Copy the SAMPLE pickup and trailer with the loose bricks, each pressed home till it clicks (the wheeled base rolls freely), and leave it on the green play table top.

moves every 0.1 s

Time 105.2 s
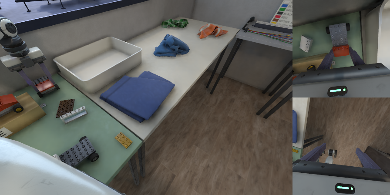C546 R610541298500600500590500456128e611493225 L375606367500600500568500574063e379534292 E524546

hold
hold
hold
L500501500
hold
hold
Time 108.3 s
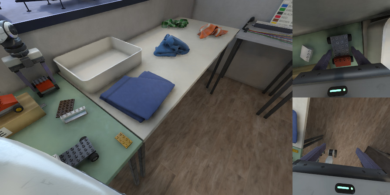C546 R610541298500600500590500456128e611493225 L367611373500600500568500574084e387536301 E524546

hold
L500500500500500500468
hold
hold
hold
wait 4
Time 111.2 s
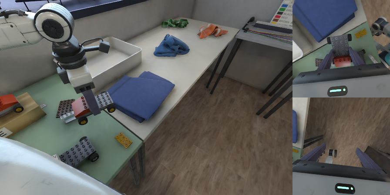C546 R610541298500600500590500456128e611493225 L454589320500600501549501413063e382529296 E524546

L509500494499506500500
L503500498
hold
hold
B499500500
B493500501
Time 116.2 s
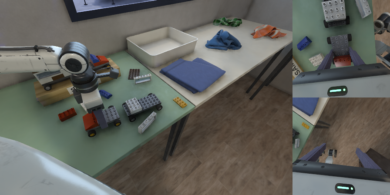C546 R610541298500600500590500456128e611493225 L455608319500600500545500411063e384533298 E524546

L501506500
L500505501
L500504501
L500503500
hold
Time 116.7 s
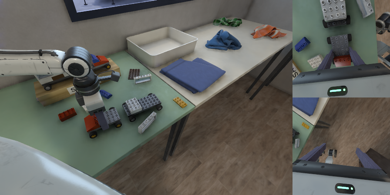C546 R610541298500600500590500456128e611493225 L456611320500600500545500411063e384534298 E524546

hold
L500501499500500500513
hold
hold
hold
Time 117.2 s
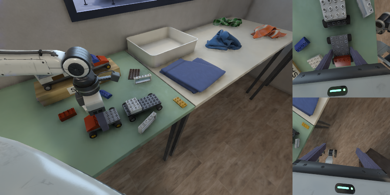C546 R610541298500600500590500456128e611493225 L456611319500600500545500411076e384534298 E524546

hold
hold
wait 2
L500493501
L500484501
L502474501500501500500
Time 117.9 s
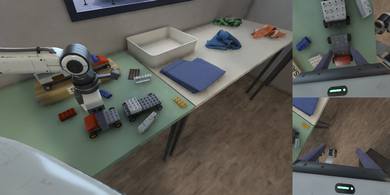C546 R610541298500600500590500456128e611493225 L456608319500600500545500411076e384533298 E524547

L507469502500503500476
L515471505500507500500e513486512
L523478508499511500500e521485519
L534488512499517501500
L543496515500521500500
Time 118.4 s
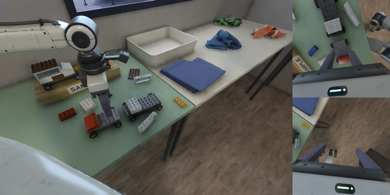C546 R610541298500600500590500456128e611493226 L466595323499600499529500404052e393527306 E524546

L551500517500524500500
L555501519500527499500
L557503519501528499500
L557504520501528499500
L557505520501528499500e557501515
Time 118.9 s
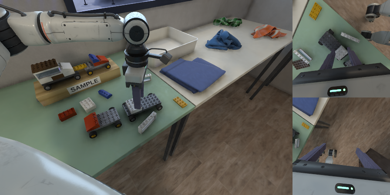C546 R610541298500600500590500456128e611493225 L495595333499600499480499402052e422526321 E524546

L557507520501528499500e557501510
L557510520501528499500
L556511520501528499500
L552512519501526499500
L546513518501523499500
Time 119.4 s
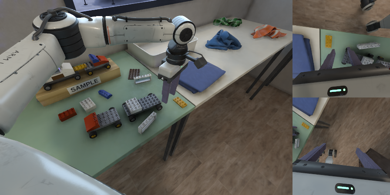C546 R610541298500600500590500456128e611493225 L526601343499600499434499425052e454529323 E524547

L537512515501518499500
L528511511501514499500
L518509508502509499500
L509508505502504499500
L503506503501501500500
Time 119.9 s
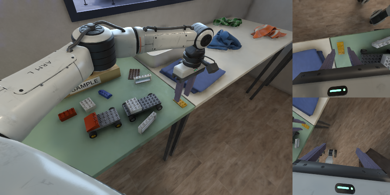C546 R610541298500600500590500456128e611493225 L539606348500600500418500442052e470534319 E524546

L501504502
L500502501
hold
hold
hold
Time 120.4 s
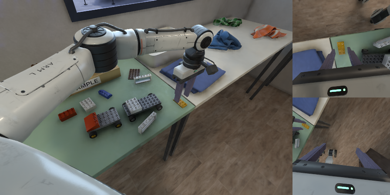C546 R610541298500600500590500456128e611493225 L539607348499600500418500442052e471535318 E524546

L500506500
L500512500
L500515500
L500513500e498503499
L500509500500500499500
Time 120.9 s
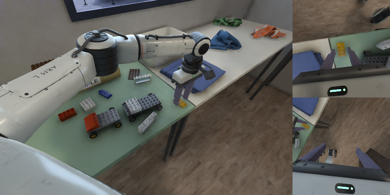C546 R610541298500600500590500456128e611493225 L539613348499600500418500442052e471537318 E524547

L500506500
L500505500
hold
L500501500
L500500500500500500468
hold
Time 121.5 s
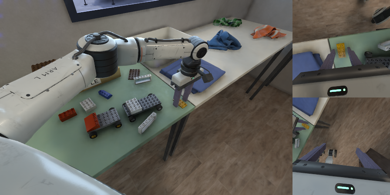C546 R610542298500600500590500456128e612494225 L539615348500600500418500442052e471539318 E524546

hold
hold
hold
hold
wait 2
L493493498500496500500
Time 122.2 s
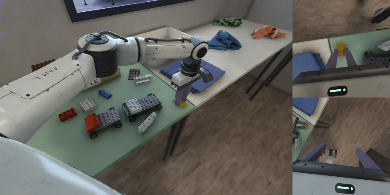C546 R610542298500600500590500456128e611494225 L539615348500600500419500442031e471538318 E524546

L486484495500492500500
L476473493500486500500
L468466491499481500500
L459468488499475501500e456479508
L452474485499470501500e451481505
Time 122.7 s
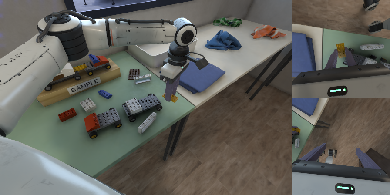C546 R610541298500600500590500456128e611494225 L523600343500600501444501417031e453530323 E524546

L448484484499468501500e445486501
L447492484498468500500
L446498484498467501500
L446500484499467501500
L447501484499467501500
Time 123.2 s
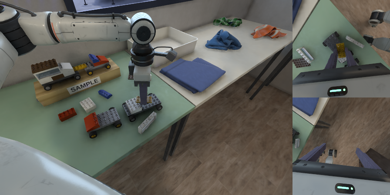C546 R610541298500600500590500456128e611493225 L497596335501600501495501400031e423526321 E524546

L449501485499469501500
L456500487499473501500e460499483
L464500489499477501500e468499484
L473502491499483501500e476501487
L481504494499489500500
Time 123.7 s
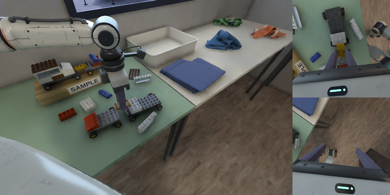C546 R610541298500600500590500456128e611494225 L474597328500600500543500410031e402526312 E524546

L491507498500495500500
L497509500
L500506500500500501500
hold
hold
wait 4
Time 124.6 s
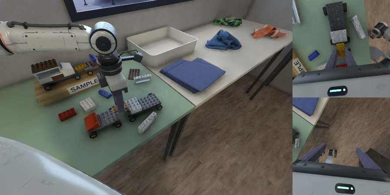C546 R610541298500600500590500456128e611493225 L473599328500600500545500411031e400528311 E524546

L500507500
L500514500
L501514500
L501510501
L501506501
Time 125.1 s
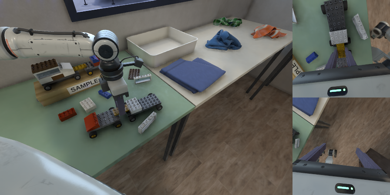C546 R610541298500600500590500456128e611493225 L473605328499600500545500411031e401530312 E524547

L500504500
L500502500
L500502500
L500505500
L500509500499500500500
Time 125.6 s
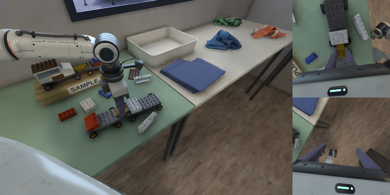C546 R610541298500600500590500456128e611493226 L473606329500600500545500411031e401530312 E524547

L499513500
L499515499
L498516499
L497515498
L497511498
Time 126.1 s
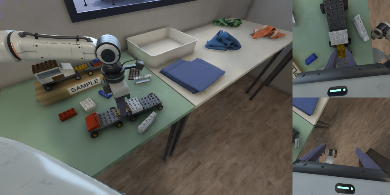C546 R610541298500600500590500456128e611494226 L474607329500600500545500411031e401531313 E524546

L497507498
L498504499
L498501499
hold
L499501500500500500500
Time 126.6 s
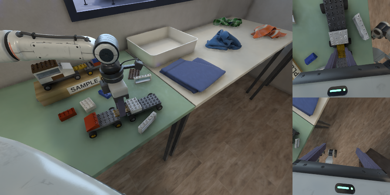C546 R610541298500600500590500456128e611493225 L473607328500600500545500411031e401531312 E524547

L500501500
hold
hold
hold
L500501500500500500510
hold
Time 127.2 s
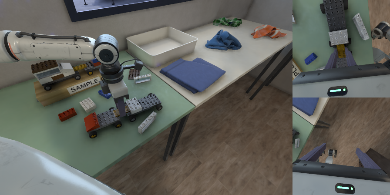C546 R610541298500600500590500456128e611493225 L473607329500600500545500411031e400531312 E524546

hold
hold
hold
hold
L500493500
L500485500
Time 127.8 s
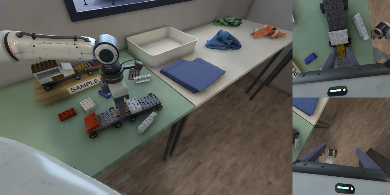C546 R610541298500600500590500456128e611493225 L473607328500600500545500411041e400531312 E524546

L497479499500502500500
L493477497499505500540e494491495
L485483495500510500540e487493490
L477492492500516500540
L466497490500523500540
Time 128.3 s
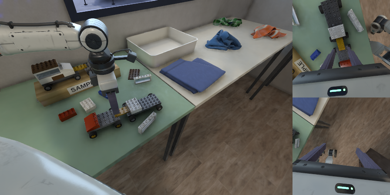C546 R610541298500600500590500456128e611494225 L467597326500600500531500405062e394528307 E524546

L457499490500529500521
L450502492500534501500
L446504495500537501500
L443505500500538501500
L444507505500538501500
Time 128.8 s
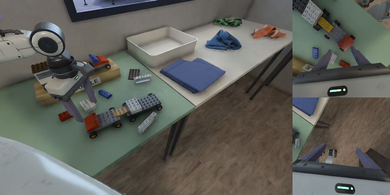C546 R610541298500600500590500456128e611494225 L440598323500600500469500405083e375534285 E524547

L448509509500536501500
L454511510500533501500
L462511511500527501500e494507480
L472510510500520501500
L483509508500512500500
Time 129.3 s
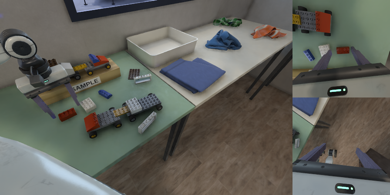C546 R610541298500600500590500456128e611493225 L417603328500600500424500435083e368538271 E524546

L491508504500507500500
L496506502
L499504500
hold
hold
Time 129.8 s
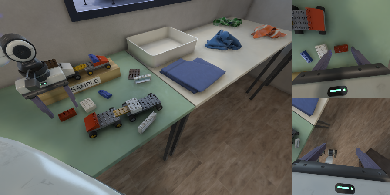C546 R610541298500600500590500456128e611493225 L415606329500600500420500440083e368538270 E524546

hold
L500506500
L500513500
L500515500
L500513500
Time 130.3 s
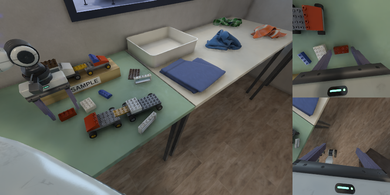C546 R610541298500600500590500456128e611493225 L415610329500600500420500439083e368538271 E524546

L501510500
L500507500
L500504500
L500502500
hold
